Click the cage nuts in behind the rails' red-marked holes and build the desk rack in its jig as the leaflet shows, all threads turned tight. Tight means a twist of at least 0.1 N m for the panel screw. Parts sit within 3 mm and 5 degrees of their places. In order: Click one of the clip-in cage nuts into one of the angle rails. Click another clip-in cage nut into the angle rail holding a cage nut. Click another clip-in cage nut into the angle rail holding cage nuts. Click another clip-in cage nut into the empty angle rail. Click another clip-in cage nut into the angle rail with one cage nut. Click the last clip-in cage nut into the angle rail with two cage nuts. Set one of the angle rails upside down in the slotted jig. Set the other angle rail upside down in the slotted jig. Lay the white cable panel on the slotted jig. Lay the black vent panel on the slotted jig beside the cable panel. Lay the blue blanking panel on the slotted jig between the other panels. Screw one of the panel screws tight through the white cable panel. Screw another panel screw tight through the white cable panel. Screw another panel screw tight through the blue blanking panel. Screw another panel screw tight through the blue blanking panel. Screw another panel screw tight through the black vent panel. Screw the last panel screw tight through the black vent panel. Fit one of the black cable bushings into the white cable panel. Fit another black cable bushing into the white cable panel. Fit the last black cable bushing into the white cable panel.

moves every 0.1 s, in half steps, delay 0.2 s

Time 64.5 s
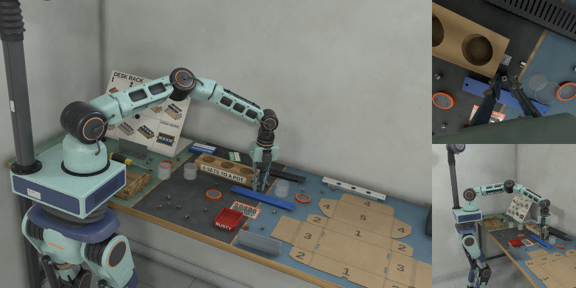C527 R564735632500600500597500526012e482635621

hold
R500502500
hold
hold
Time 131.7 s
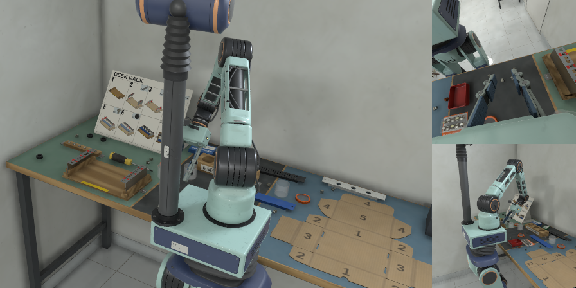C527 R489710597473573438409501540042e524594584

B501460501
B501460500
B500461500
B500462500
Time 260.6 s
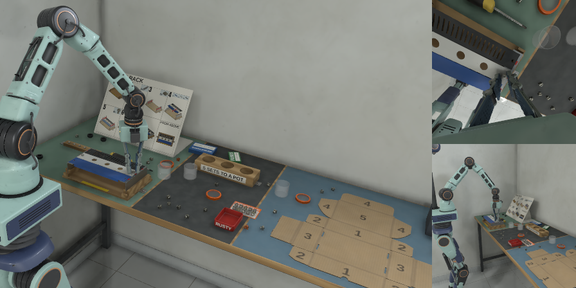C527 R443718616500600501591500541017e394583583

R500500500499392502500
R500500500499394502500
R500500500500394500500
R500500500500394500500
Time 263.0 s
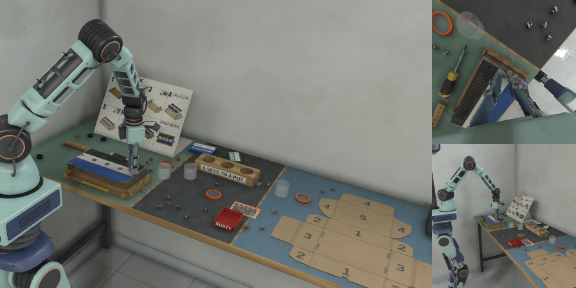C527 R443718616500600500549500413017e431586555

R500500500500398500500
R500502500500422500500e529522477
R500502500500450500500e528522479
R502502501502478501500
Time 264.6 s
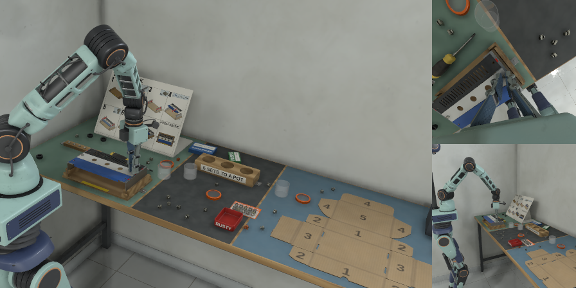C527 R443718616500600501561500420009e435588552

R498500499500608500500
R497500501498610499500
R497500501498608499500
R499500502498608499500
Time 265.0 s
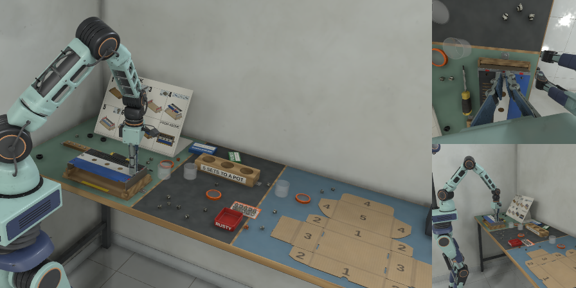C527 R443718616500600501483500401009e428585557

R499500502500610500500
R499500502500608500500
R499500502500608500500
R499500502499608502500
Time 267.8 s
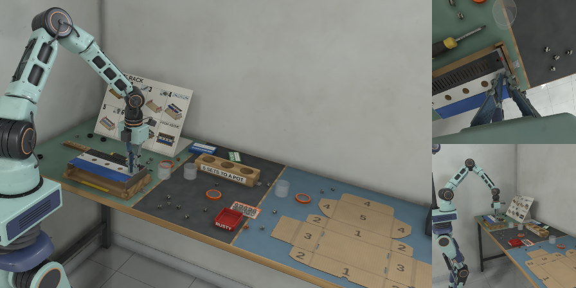C527 R443719616500600501586500449009e387587589

R500498500499432502500
R503500499499406502500
R502500501500392500500
R500498500500390500500
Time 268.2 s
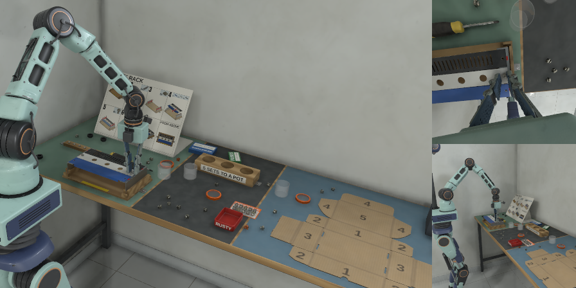C527 R443718616500600500598500483017e389585587

R500500500500392500500
R500500500502392501500
R500500500502392501500
R500500500500392500500
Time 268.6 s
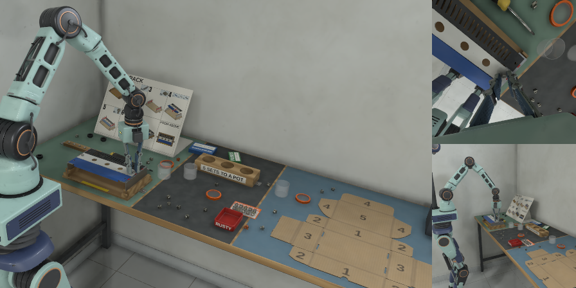C527 R443718616500600500580500560017e396583582

R500500500500392500500
R500500500500392500500
R500500500500390500500
R500500500499392502500
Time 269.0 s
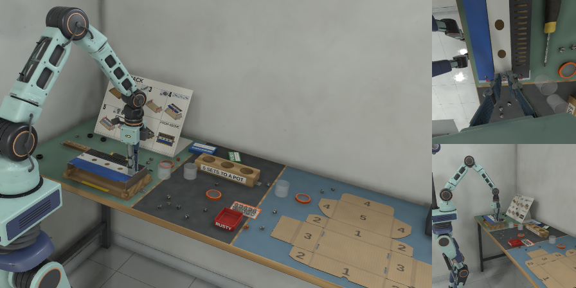C527 R443718616500600501512499599017e402581577

R502500501499392502500
R500500500500394500500
R500500500502392501500
R500500500500392500500
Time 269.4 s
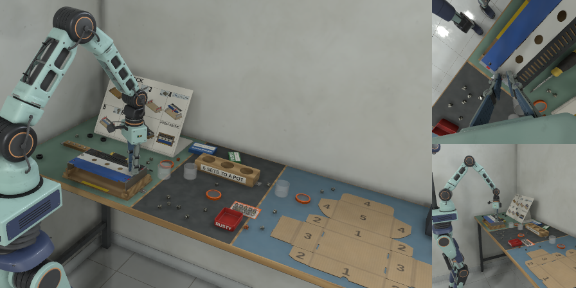C527 R443718616499600500436500577017e409581572

R501500498500392500500e534504475
R498500499500392500500
R500500500500392500500
R499502502500392500500
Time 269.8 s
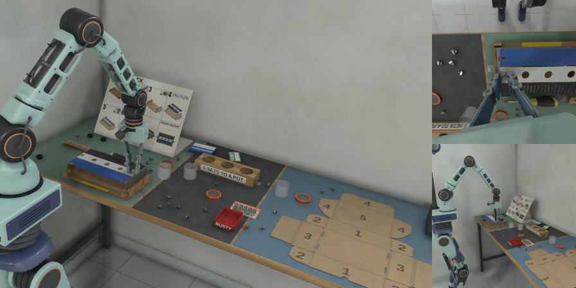C527 R443718616500600500400500496017e417581566

R500502500499392502500
R501500498499394502500
R500500500502392501500
R500500500502392501500
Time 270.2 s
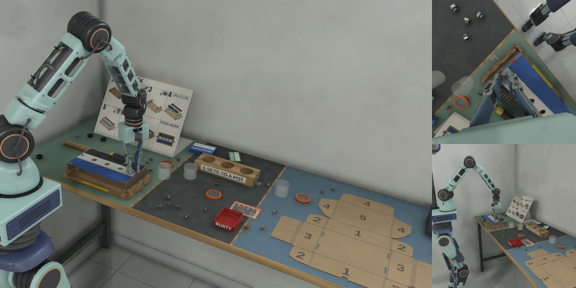C527 R443718616500600499427499432017e421582563

R500500500500392500500
R500500500500392500500
R500502500500390500500
R500500500500392500500
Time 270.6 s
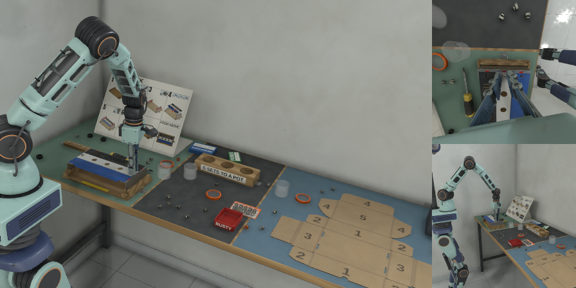C527 R443718616500600500498500400017e428584558

R500500500502392501500
R500500500502392501500
R500502500500392500500
R500500500500396500500
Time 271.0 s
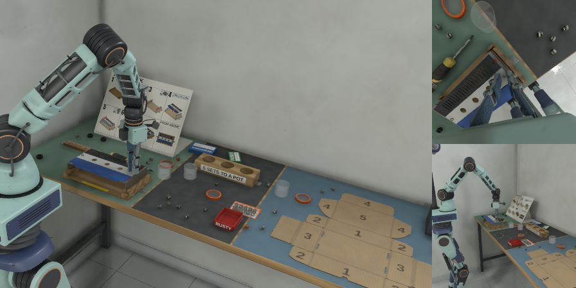C527 R443718616500600500571500430017e434588553

R500502500500422500500
R500502500500450500500e521518485
R500502500500476500500
hold
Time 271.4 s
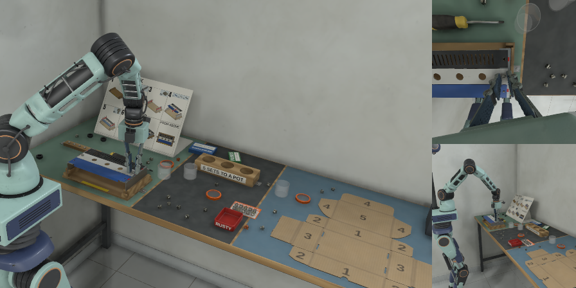C527 R443718616500600500600500492017e442593547

R500500500
hold
R500500500500504500483
R500500500500516500500
R500500500500534500500
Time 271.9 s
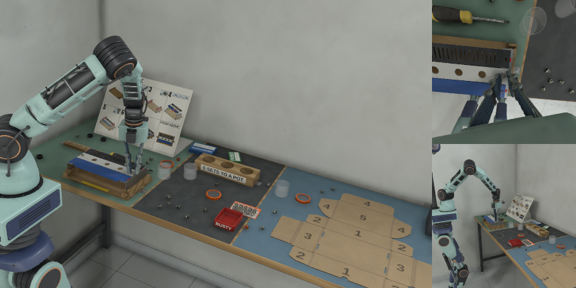C527 R443718616500600500600500495017e442594547

R498500499500566500500
R500500500500594500500
R500500500500606500500
R499500502500608500500
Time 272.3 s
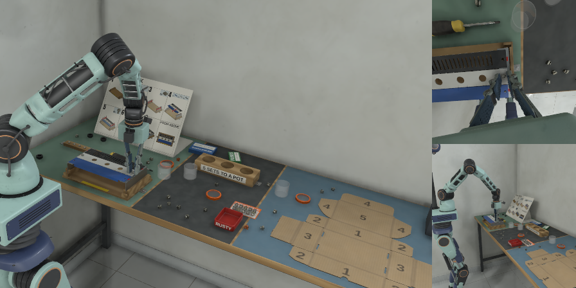C527 R443718616500600500591500459012e438591550

R499500502500610500500
R499500502498610499500
R500500500498608499500
R500500500500610500500
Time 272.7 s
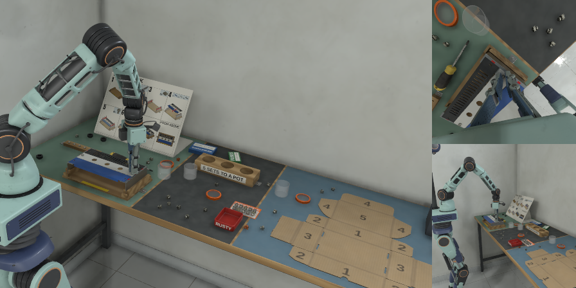C527 R443719616500600500543500409009e433587554

R500500500500610500500
R500500500500610500500
R500500500497608501500
R500500500497610501500
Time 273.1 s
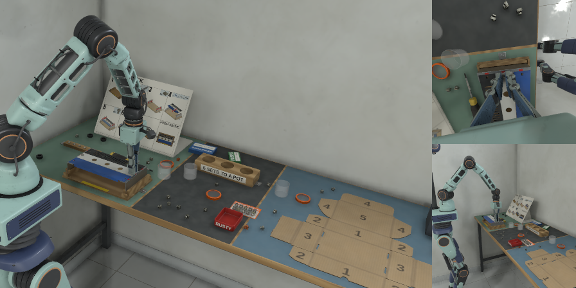C527 R443719616500600501463500407009e426584559

R500500500498610499500
R500500500500608500500
R500500500500608500500
R500500500500608500500
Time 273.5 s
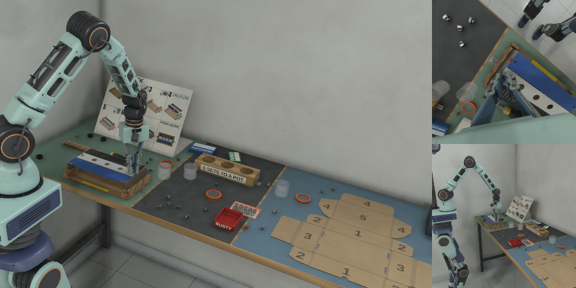C527 R443719616500600500407500463009e419582564

R498500499498610499500
R498500499499608502500
R500500500499608502500
R498498499500608500500
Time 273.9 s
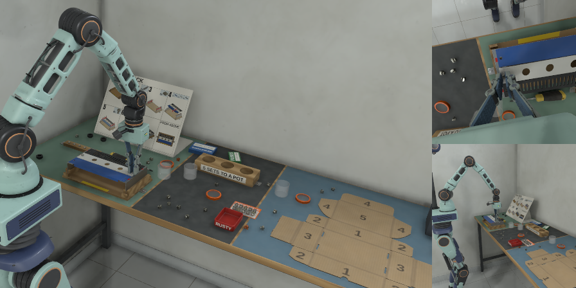C527 R443719616500600500409500542009e413581569

R497498501498610499500
R497500501498608499500e474502520
R497498501500608500500
R498498499500608500500
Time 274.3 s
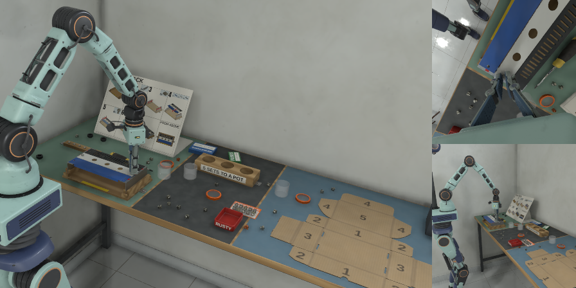C527 R443719616499600501469499595009e407581574

R497498501500608500500
R497500501500610500500
R497500501500610500500
R500500500500608500500
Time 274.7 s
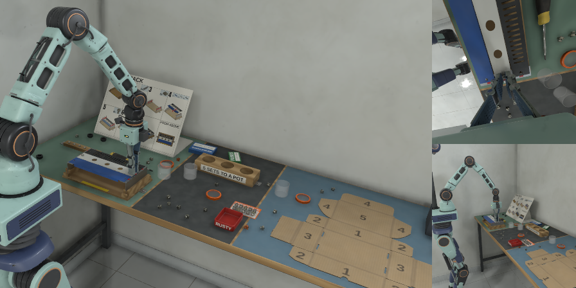C527 R443719616500600501556500583009e400582579

R501500498498610499500
R499500497498608499500
R499500497500608500500
R499500497500606500500
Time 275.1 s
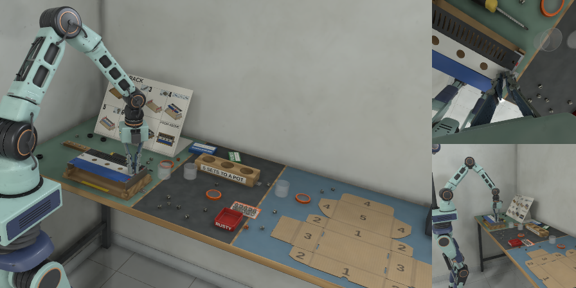C527 R443719616500600501597500526009e395583583

R496500498498578499500
R497500501498544499500
R497500501499518502500
R498500499499506502500
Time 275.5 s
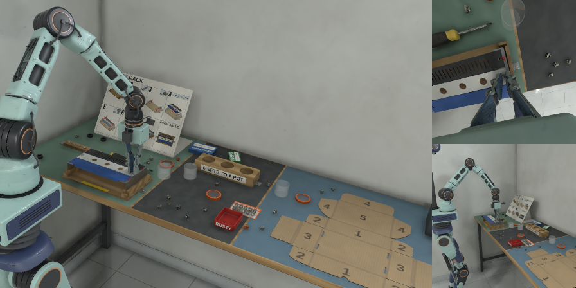C527 R443719616500600501590500456010e388586588

hold
hold
R498500499500498500511
hold
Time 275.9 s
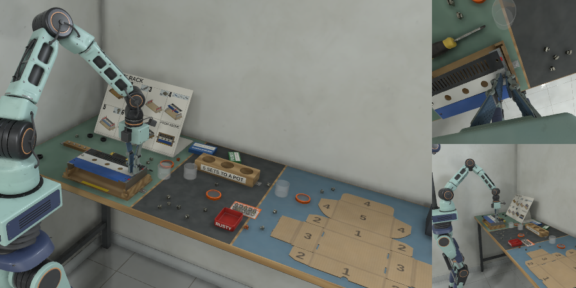C527 R443719616500600500586500449009e387587589

hold
hold
R500500500
R500492500
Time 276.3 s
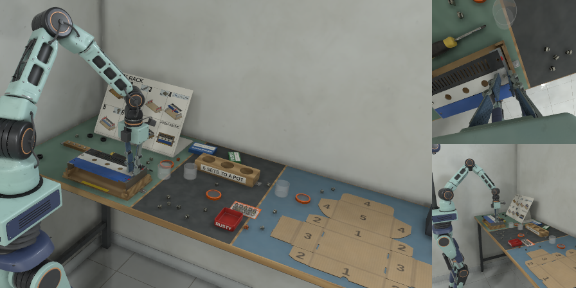C527 R443719616500600500586500449020e387587589

R500486500
hold
R500496500
R500500500
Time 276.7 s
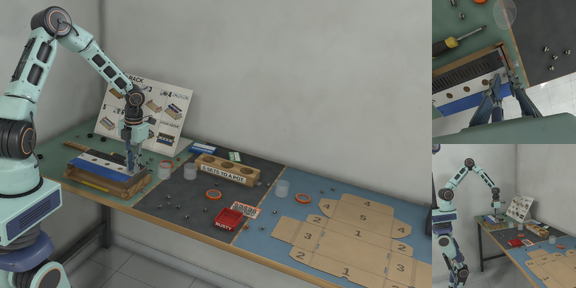C527 R443717616500600500586500449020e387586588

hold
R497498501500498500500
R492490508500484500500
R484482517500464500500
R472484530500438500500
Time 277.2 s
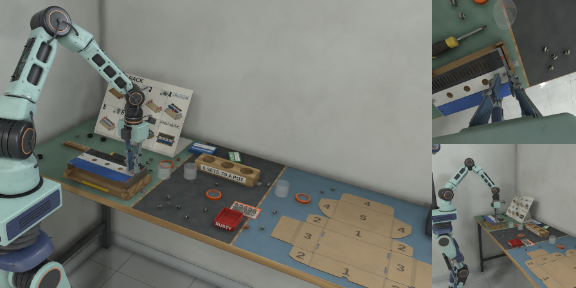C527 R443716616500600500586500450020e387585588

R462492538500418500500
R458496543500406500500
R457498547500400500500
R455500546499398502500
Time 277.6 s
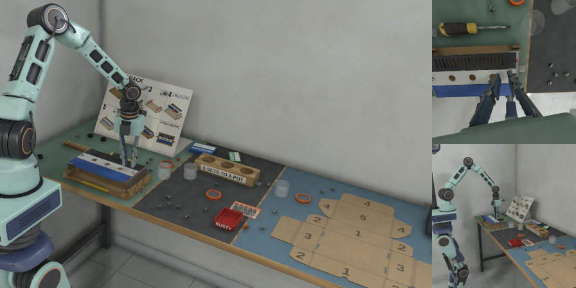C527 R437714622500600500599500490020e385583585

R455500546499398502500
R457500547500400500500
R458500543502408501500
R466500534501428503500
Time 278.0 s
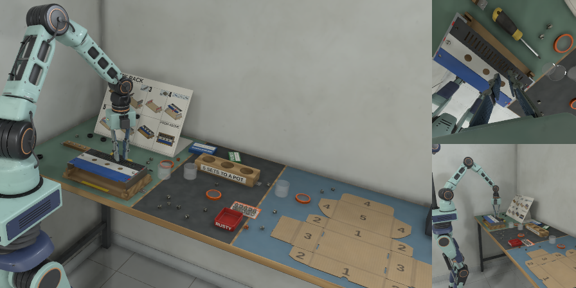C527 R428713632500600500579500561020e386582585

R477500523499448502500
R484502517500460500500
R484502517500464500500
R478500521502454501500
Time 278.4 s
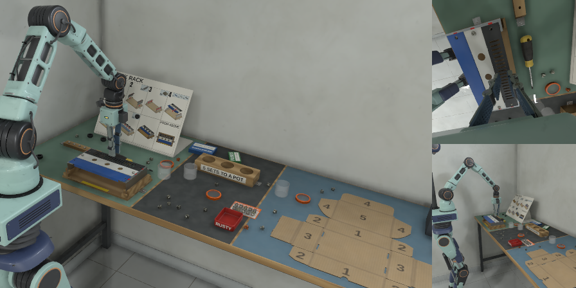C527 R420713639500600500534500594020e387583585

R471500529500438500500
R463500537500420500500
R458500543500406500500
R458500543499404502500
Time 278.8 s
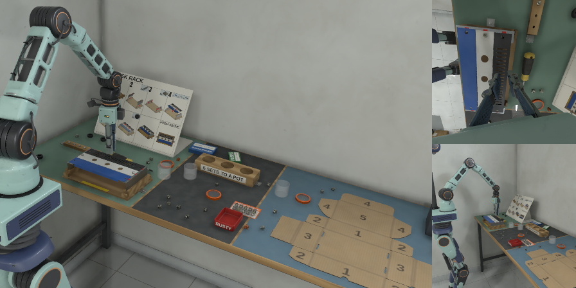C527 R416713644500600500499500600020e387584586

R461500542499412502500
R471500533502432501500
R478500521502454501500
R483500515500464500500
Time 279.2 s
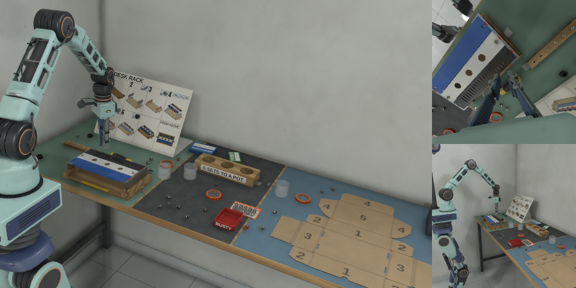C527 R406713654500600500431500573020e390587589

R485500515500464500500
R477500523500450500500
R469500533500430500500
R459502541499412502500
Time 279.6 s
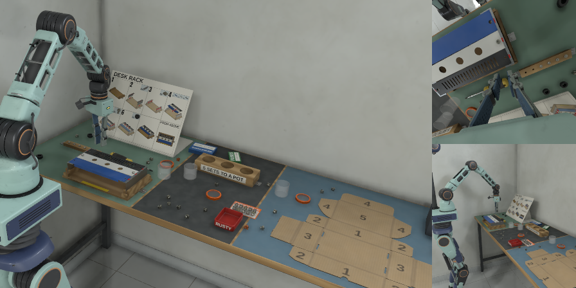C527 R402713658500600500413500549020e390589590

R455502546499402502500
R455500546500398500500
R455500546502398501500
R454502548502398501500
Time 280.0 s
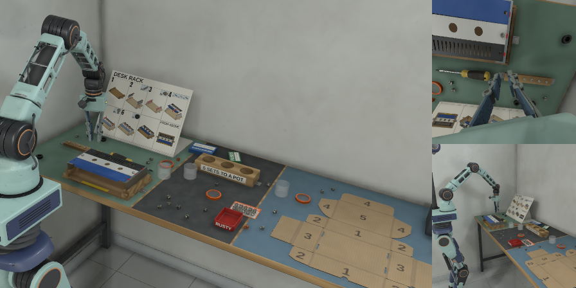C527 R394714665500600499400500493020e392593594

R457508545500404500500
R462526538500416500500
R472544530500436500500
R484556517502460501500
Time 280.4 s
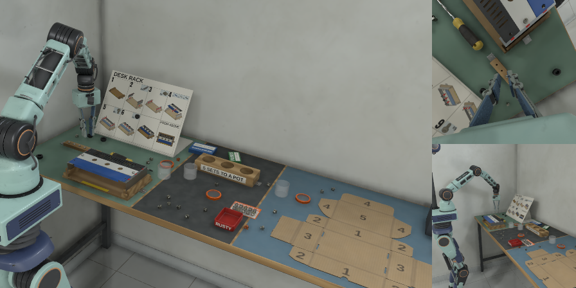C527 R384715676500600499437500422020e393604601

R491556507502482501500
R497538501
hold
hold
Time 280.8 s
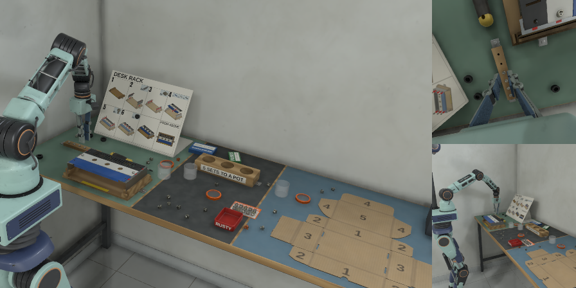C527 R380726680500600499460499409020e393612605

R500500500500500500500
hold
hold
hold
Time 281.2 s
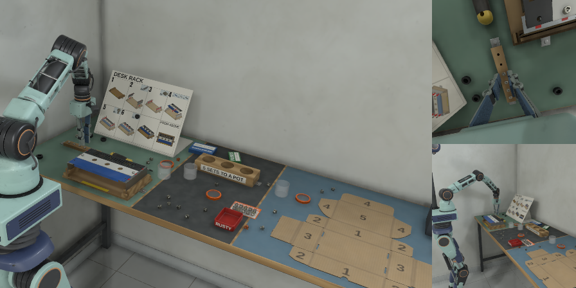C527 R381727680500600500459500409020e393612605

R500510500500500500497
R500522500
R500526500
R500524500502500501500
R499512502
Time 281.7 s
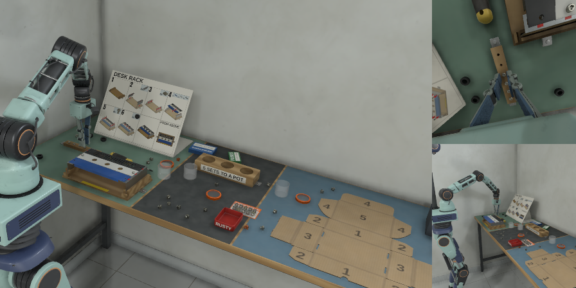C527 R381729680500600500460500409017e393613606

R500504500
hold
R500504500500500500483
hold
hold
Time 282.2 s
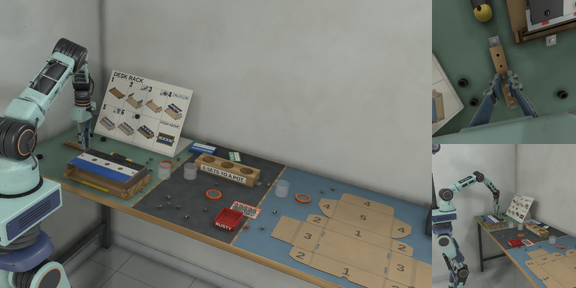C527 R381732680500600500460500409017e393614607

R501504503
hold
hold
hold
